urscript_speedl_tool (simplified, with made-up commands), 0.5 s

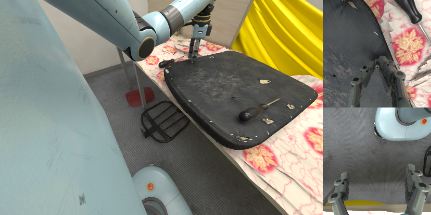R 253 361 -197, 0 100 0, -55 0 83, 104. L 158 270 538, 1 100 0, 8 0 100, 8. Camera 1104, 0 78 62, 100 0 0

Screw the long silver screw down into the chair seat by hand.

right: speedl(in_tool([0.000, 0.000, 0.000, 0.00, 0.00, 0.00]), a=5)
right: rq_move(0)
left: speedl(in_tool([0.000, -0.002, 0.000, 0.00, 0.01, 2.23]), a=5)
left: rq_move(235)
